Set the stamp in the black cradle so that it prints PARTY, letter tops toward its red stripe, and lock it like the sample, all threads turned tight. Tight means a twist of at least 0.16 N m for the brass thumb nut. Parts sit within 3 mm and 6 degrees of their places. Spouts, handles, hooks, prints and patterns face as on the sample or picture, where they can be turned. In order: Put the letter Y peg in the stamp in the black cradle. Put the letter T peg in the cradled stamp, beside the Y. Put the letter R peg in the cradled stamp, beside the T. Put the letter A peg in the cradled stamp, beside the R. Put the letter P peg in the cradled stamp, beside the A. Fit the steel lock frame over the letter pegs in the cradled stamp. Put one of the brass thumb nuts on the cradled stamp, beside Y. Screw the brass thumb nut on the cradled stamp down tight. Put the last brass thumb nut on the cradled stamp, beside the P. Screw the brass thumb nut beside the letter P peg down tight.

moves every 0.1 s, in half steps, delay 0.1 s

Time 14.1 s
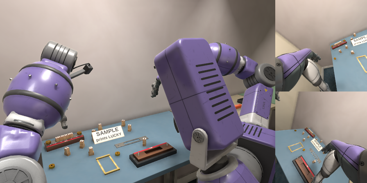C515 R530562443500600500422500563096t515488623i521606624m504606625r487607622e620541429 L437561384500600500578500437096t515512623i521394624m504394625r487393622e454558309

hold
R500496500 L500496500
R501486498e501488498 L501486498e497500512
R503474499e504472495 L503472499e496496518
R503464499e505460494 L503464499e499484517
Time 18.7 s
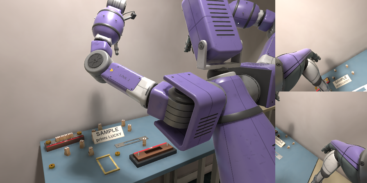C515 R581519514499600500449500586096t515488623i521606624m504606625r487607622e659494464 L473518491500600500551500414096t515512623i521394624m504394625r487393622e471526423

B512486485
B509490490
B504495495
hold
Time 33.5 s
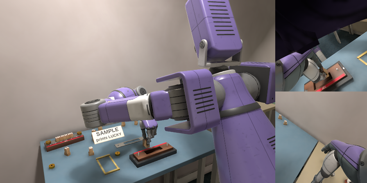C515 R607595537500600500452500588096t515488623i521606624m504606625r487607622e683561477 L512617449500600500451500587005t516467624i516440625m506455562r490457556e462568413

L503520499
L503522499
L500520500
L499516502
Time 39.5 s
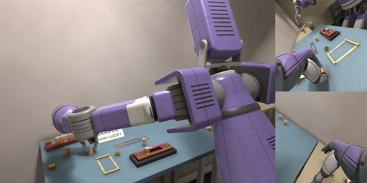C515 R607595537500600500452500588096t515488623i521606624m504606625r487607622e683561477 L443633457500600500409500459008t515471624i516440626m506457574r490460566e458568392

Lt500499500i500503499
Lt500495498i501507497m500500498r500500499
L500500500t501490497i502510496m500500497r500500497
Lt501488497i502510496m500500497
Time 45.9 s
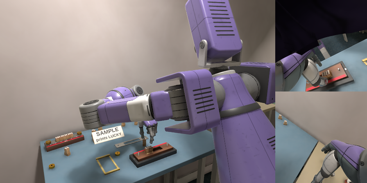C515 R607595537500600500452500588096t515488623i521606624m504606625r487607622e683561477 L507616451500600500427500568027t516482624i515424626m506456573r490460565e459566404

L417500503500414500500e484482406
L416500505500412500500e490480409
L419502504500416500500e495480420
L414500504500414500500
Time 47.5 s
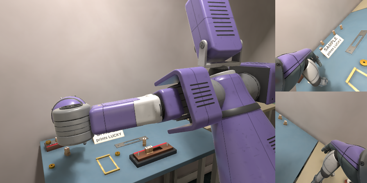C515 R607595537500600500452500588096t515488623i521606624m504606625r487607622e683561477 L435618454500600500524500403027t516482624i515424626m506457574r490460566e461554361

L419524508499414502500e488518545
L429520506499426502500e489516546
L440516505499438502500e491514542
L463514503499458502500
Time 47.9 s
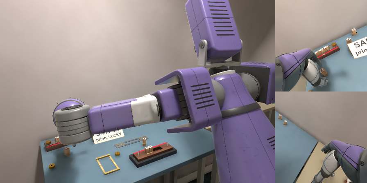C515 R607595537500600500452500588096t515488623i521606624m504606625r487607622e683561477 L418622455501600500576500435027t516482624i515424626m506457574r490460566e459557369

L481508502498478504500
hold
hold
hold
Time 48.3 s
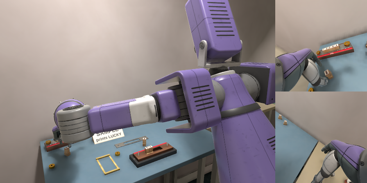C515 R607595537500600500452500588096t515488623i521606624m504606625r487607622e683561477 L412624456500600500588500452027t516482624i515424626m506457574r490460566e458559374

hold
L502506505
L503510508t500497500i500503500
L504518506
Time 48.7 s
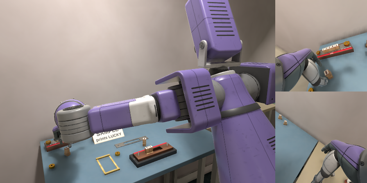C515 R607595537500600500452500588096t515488623i521606624m504606625r487607622e683561477 L413625456500600500588500452027t516482624i515424626m506457574r490460566e458560375

L503524504t500493499i501508499m500500498r500500499
L501526503t500497500i500503500m500500501r500500501
L499526502t500497499i500504499m499500500r500499500
L500520500t499501500i499500500m500500501r500500501
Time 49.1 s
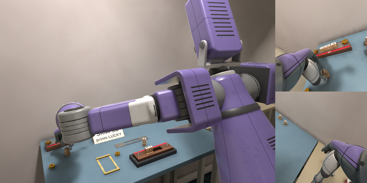C515 R607595537500600500452500588096t515488623i521606624m504606625r487607622e683561477 L413630457500600500588500452018t516477624i516430625m506457574r490460566e458562376

L500512500t499497500i499504500
L500506500
Li500504500
Lt500497500i500505500
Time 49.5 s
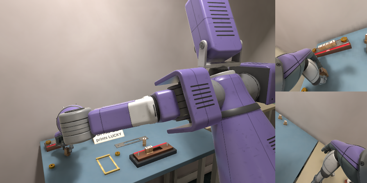C515 R607595537500600500452500588096t515488623i521606624m504606625r487607622e683561477 L413632457500600500588500452015t515475624i515433625m507457574r490460566e458562376

Lt500497500i500505500
Lt500497500i500505500
Lt500497500i501505500
Lt500497500i501505500
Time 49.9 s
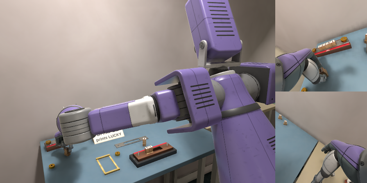C515 R607595537500600500452500588096t515488623i521606624m504606625r487607622e683561477 L413632457500600500588500452009t515471624i515439625m507457574r490460566e458562376

Lt500497500i501505500
Lt500499500i500502499
Lt501495499i501505498m500500499r500500499
Lt501491497i501509496m500500497r500500497
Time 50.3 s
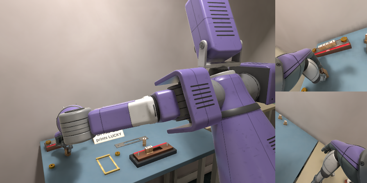C515 R607595537500600500452500588096t515488623i521606624m504606625r487607622e683561477 L413632457500600500588500452007t515471624i516441626m507457574r490460566e458562376

Lt501489497i501510497
Lt501489497i502510497m500500497r500500497
Li502510497m500500497r500500497
Lm500500497
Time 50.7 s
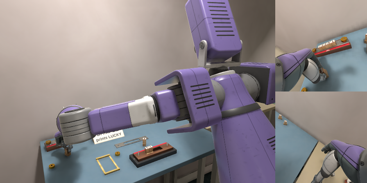C515 R607595537500600500452500588096t515488623i521606624m504606625r487607622e683561477 L413632457500600500588500452005t515469624i516442625m507457571r490460563e458562376

L500492500m500500497r500500497
L500480500
L500456500m500500497r500499497
L503436499501502498500
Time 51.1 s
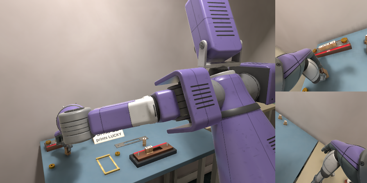C515 R607595537500600500452500588096t515488623i521606624m504606625r487607622e683561477 L413630457500600500588500452005t515469624i517442625m507456567r490460560e458562376

L513428500501514498500m500500497r500499498
L528434498500528500500
L549454499500548500500m500499498r500499498
L570478497500568500500
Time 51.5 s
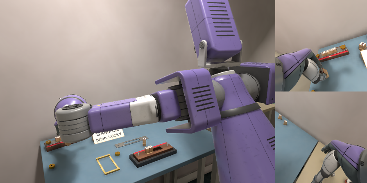C515 R607595537500600500452500588096t515488623i521606624m504606625r487607622e683561477 L416616457500600500582500443005t515469624i517442625m507456564r490459557e458557371

L581494496500580500500
L588500497499586497500
L589502498499588497500
L589502498501590498500
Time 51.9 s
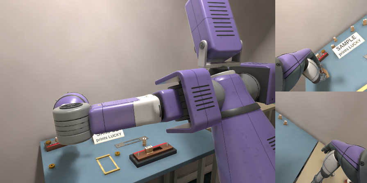C515 R607595537500600500452500588096t515488623i521606624m504606625r487607622e683561477 L435613456500600499530499405006t515469624i517442625m507455563r490458556e460553362

L589502498501590498500
L589500498501590498500
L591500499501590498500
L591502499499590497500e489510537
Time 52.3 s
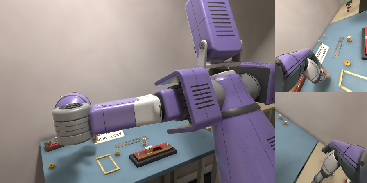C515 R607595537500600500452500588096t515488623i521606624m504606625r487607622e683561477 L454613456499600500465500406006t515469624i517442625m507455563r490458556e460555364

L592502497499590497500
L589500498498590499500
L590504496498590499500
L588502497498586499500
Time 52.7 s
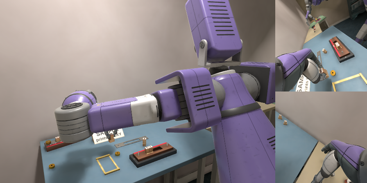C515 R607595537500600500452500588096t515488623i521606624m504606625r487607622e683561477 L474613455499600500414500450006t515469624i517442625m507455563r490458556e457558375

L589502498498586499500e495520577
L589502498498586499500e498518583
L588506497498586499500e504520590
L588510497498588499500e510522595
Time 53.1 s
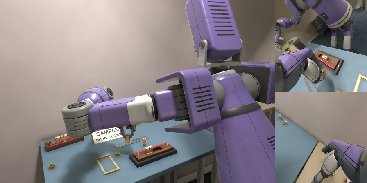C515 R607595537500600500452500588096t515488623i521606624m504606625r487607622e683561477 L494614454500600500401500514006t515469624i517442625m507455563r490458556e457563393

L585510498500586500500
L585510498500584500500
L577510496500574500500
L565508498498562499500
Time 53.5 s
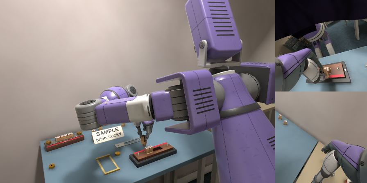C515 R607595537500600500452500588096t515488623i521606624m504606625r487607622e683561477 L513616454500600500430500571006t515469624i517442625m507455563r490458556e463568414

L540506499498540499500t502489497r500499500
L520504500500520500500
L507502499
hold
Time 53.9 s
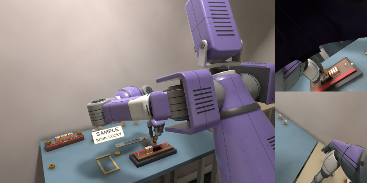C515 R607595537500600500452500588096t515488623i521606624m504606625r487607622e683561477 L520617453500600500451500587005t516469624i517442625m507455563r490457556e466570421

hold
hold
L498506499500498500500e497496496
L498512499500496500500e497498496
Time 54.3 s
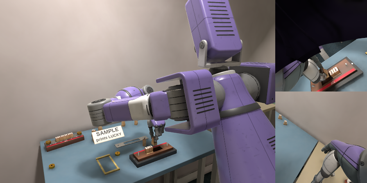C515 R607595537500600500452500588096t515488623i521606624m504606625r487607622e683561477 L521618453500600500450500587005t516469624i517442625m507455563r490457556e466570421

L500518500
L500520500
L498518499
L498516499
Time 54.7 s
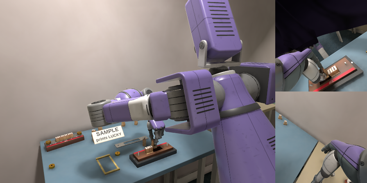C515 R607595537500600500452500588096t515488623i521606624m504606625r487607622e683561477 L520622453500600500449500586005t516469624i517442625m507455563r490457556e466571420

L497514496
L497512496
L498512499
L500512500
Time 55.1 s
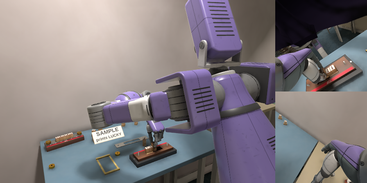C515 R607595537500600500452500588096t515488623i521606624m504606625r487607622e683561477 L520625453500600500449500586005t516469624i517442625m507455563r490457556e466573419

L502512501
L502514501
L500514500
L500512500
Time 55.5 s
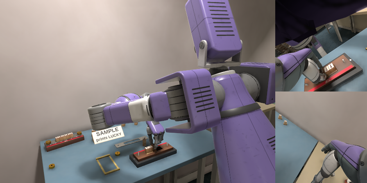C515 R607595537500600500452500588096t515488623i521606624m504606625r487607622e683561477 L520628453500600500449500586006t516469624i517442625m507455563r490457556e467574419

hold
L500504500
hold
hold
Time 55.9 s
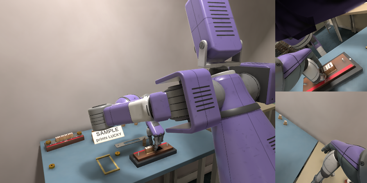C515 R607595537500600500452500588096t515488623i521606624m504606625r487607622e683561477 L520629453500600500449500586006t516469624i517442625m507455563r490457556e467575419

hold
Lt501495499i500505499
L500502500t500501500i500501500
Li500499500
Lt500501500i500498500
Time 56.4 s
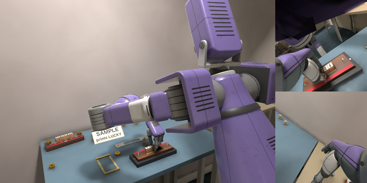C515 R607595537500600500452500588096t515488623i521606624m504606625r487607622e683561477 L520629453500600500449500586007t516471624i516442626m507455563r490457556e467575419

Lt500502500i500498500
L500500500t500499500i500501500
L500492500t500504500i500495500m500500501
L500478500t500510500i500487500m500501505r500502505
L499458502t499512500i499485500m500501504r500503506
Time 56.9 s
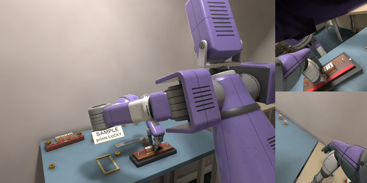C515 R607595537500600500452500588096t515488623i521606624m504606625r487607622e683561477 L520627453500600500449500586015t516475624i516435626m507456565r490457557e467574419

L498444504500504500500t499508500m499501508r500502507
L492450516500514500500t500502500r500501505e502470523
L487466536500526500500m500500505r500500504e513462544
L479488563498544499500m500499503e528452568
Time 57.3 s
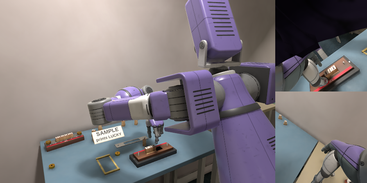C515 R607595536500600500452500588096t515488623i521606624m504606625r487607622e683561477 L518616457500600500459500591026t515482624i515425626m506457572r490460564e467567424

L470508583498560499500e542444584
L470526583500562500500m500500501r500500501e549448578
L472538573502554501500e550458568
L481534551502536501500e537474544
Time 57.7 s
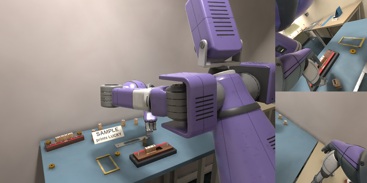C515 R607595537500600500452500588096t515488623i521606624m504606625r487607622e683561477 L512621474501600499500501600026t515482624i515425626m506456574r490460566e477557441

L490522526502520501500e522488524
L496510509
hold
hold
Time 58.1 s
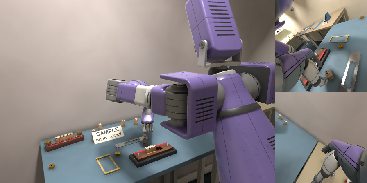C515 R607595537500600500452500588096t515488623i521606624m504606625r487607622e683561477 L511624477500600500509500600026t515482624i515425626m506457574r490460566e480555444

L500500500
hold
L496504500
L493510501500502500500t500498500i500504499
L493520501
L495524502t500493499i500507499m500500498r500500498
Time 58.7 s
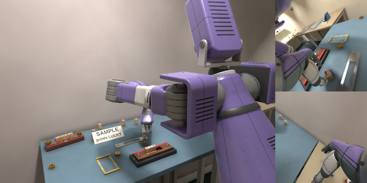C515 R607595537500600500452500588096t515488623i521606624m504606625r487607622e683561477 L510625477500600500510500600024t515481624i515427625m506457574r490460566e480556444

L497526501t500497500i500501500m500499500r500501500
L500526500t500497500i500502500m500499500r500500499
L500520500t499501501i499500501m500500501r500500501
L500512500t499497500i499503500
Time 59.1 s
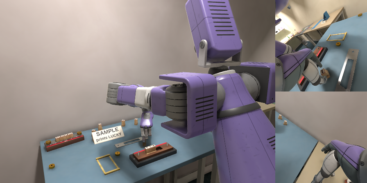C515 R607595537500600500452500588096t515488623i521606624m504606625r487607622e683561477 L509631478500600500510500599019t516477624i515430625m506456574r490460565e481559444

L501506498t500496500i500504500
Lt500495500i500505500
L500500500t500496500i500504500
Lt500496500i500504500
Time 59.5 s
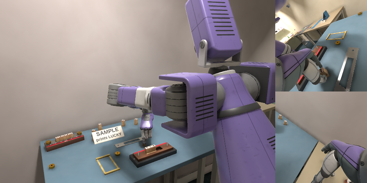C515 R607595537500600500452500588096t515488623i521606624m504606625r487607622e683561477 L509632477500600500510500599013t515473624i515434625m506457574r490460566e481560444

Lt500496500i500505500
Lt500496500i500505500
Lt500496500i501505500
Lt500496500i501505500
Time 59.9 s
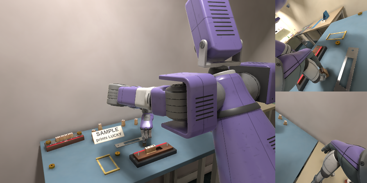C515 R607595537500600500452500588096t515488623i521606624m504606625r487607622e683561477 L509632477500600500510500599007t515469624i515438626m506457574r490460566e481560444

Lt500497499i500504499
Lt501493498i501507497m500500498r500500498
Lt501489496i502511495m500500497r500500497
Li502510496m500500497
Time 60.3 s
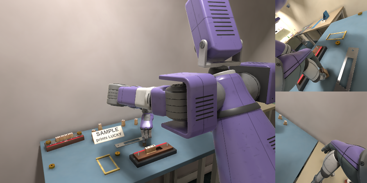C515 R607595537500600500452500588096t515488623i521606624m504606625r487607622e683561477 L509632477500600500510500599005t515468624i516440625m506456573r490460565e481560444

Lt501489497i502511497m500500497r500500497
Lm500500497r500500497
Lm500500497
L500492500m500500497r500500497
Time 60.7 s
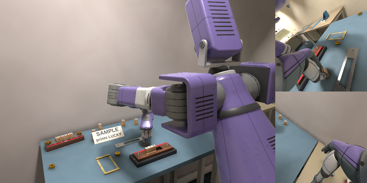C515 R607595537500600500452500588096t515488623i521606624m504606625r487607622e683561477 L509632477500600500510500599004t515468624i516441625m506456569r490460561e481560444

L500480500
L500458500m500500497r500499497e494472499
L502436496500496500500e492448498
L511428485500488500500m500500497r500499498e485440489
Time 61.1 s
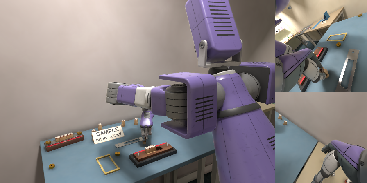C515 R607595537500600500452500588096t515488623i521606624m504606625r487607622e683561477 L509625477500600500510500600004t515468624i516441625m507456566r490459558e479554444

L521434470500476500500e479452479
L536458446498458499500e471478468
L549480428498442499500m500499499r500499499e459494452
L552502423498440499500e458512447
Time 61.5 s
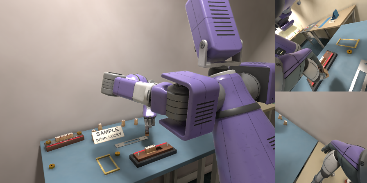C515 R607595537500600500452500588096t515488623i521606624m504606625r487607622e683561477 L516614469500600500486500599004t515468624i516441625m507456564r490459557e473547437

L546512431498446499500e464522450
L533516454498462499500
L517516477500480500500
L506510492501492498500
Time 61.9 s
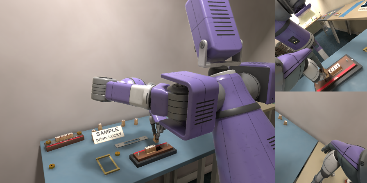C515 R607595536500600500452500588096t515488623i521606624m504606625r487607622e683561477 L524616456499600500453500588005t515468624i516441625m507455563r490458556e468550429

hold
hold
Lt502489497r500499500
hold
